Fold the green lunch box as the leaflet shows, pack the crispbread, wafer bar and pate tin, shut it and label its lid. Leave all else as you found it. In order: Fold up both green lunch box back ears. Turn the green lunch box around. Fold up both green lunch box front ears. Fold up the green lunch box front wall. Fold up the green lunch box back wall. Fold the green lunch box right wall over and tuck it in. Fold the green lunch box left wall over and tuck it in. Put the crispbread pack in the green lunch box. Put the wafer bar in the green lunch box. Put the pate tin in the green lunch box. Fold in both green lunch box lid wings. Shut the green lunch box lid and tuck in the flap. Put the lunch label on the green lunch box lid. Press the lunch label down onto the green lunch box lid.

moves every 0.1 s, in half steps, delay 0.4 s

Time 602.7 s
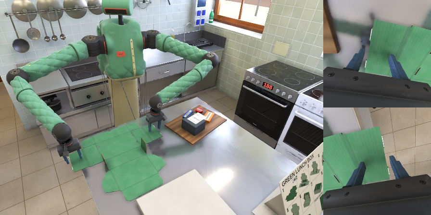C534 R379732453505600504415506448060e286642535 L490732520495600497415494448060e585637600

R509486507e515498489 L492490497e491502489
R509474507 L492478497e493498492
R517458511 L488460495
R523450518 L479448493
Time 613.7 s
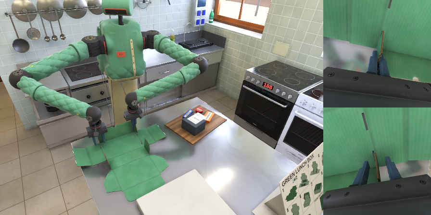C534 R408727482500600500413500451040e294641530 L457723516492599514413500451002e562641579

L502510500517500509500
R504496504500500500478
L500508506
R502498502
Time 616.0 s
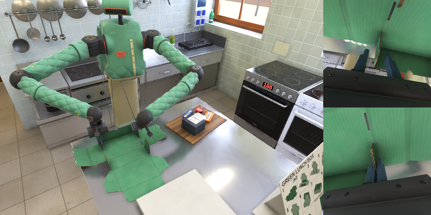C534 R409727482500600500413500451002e295641529 L465717503470581551413500451040e556650576

L554502410506500504500e382516444
L544512423506500504500e368520447
L532534446506500502500
L517548479504502502500
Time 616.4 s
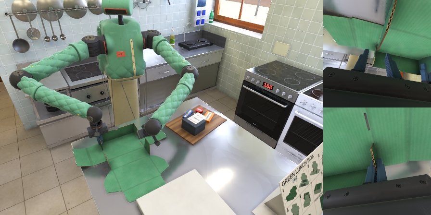C534 R409727482500600500413500451002e295641529 L475716486469577555413500451040e547649570

L499548512504502502500
L492538529502500502480
L488522523500500500500
L493510513
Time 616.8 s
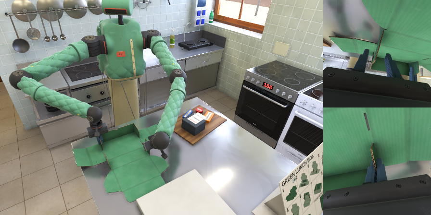C534 R409727482500600500413500451002e295640529 L483722470466573560413500451040e524653561

hold
L498498504
L498498504500500500480
hold
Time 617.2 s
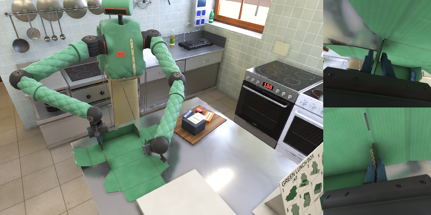C534 R409727482500600500413500451002e295640529 L481728474466572561413500451020e526657562

hold
hold
hold
hold
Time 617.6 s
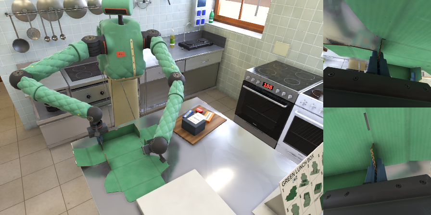C534 R409727482500600500413500451002e295641529 L480728474466572561413500452002e525657562

L500492506490500495500
L501488508479500489500
L499482512467500482500e557462514
L497480514454500475500e574446521
L493478519446500470500e578440528
L491478521442500468500e570442529
L490480523440502468500e554440522
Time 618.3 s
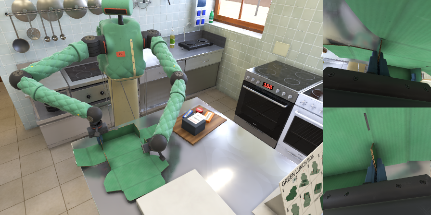C534 R409727482500600500413500451002e295641529 L480727474469577556413500451002e531655564

L488484525437502466500e544438521
L486488527437502466500e527442514
Re515504491 L486494529440502468500e515454507
L488498529442502470500
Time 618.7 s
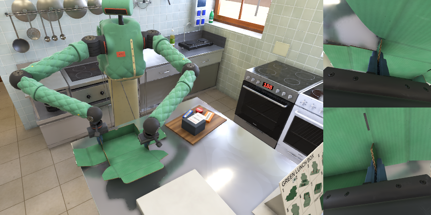C534 R409727482500600500413500451002e295641529 L479724478489597521413500451002e553638572

L488504527444500470500
L488506525448500472500
L489510521454500473500
L491510519462502479500
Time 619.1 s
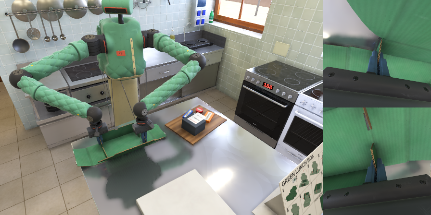C534 R409727482501600500413501451002e295639529 L476722482510598482413500451002e559628575

L495512514473502486500
L497510508487500493500
L498510504
L500510502
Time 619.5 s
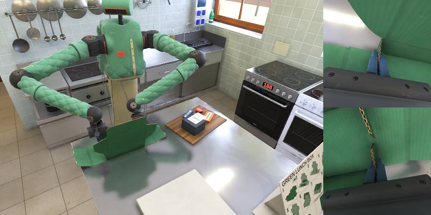C534 R409727482500600500413500451002e295640529 L474723487531576443413499451002e556625573

hold
hold
R500504502500500500522
hold
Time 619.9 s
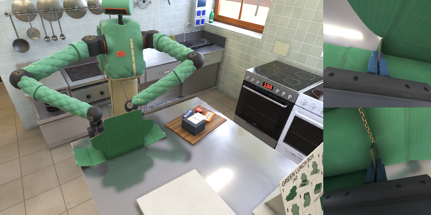C534 R409727482500600500413500451002e295640529 L473723488535569436412499452002e554626572

hold
hold
R502484504
R502464504
R502438502
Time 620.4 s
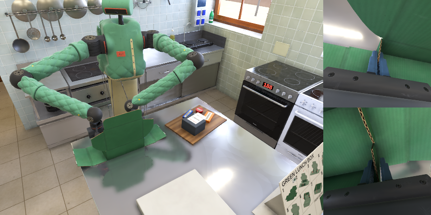C534 R409728482500600501413500451024e296641528 L473723488535569436412500452002e554626572

R500414502
R487416485502500496500
R461446457507500485500
R435480433513500479476e466498525
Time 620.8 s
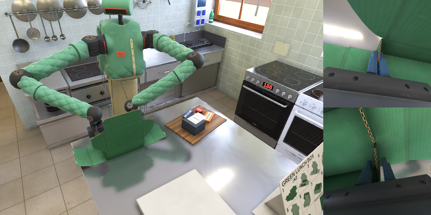C534 R409724482500600500413500451024e295639529 L473723488535569436413500452002e554626572

R424496425514500475500
R427502427512500475500
R425506427512502477500
R427516429512500477500
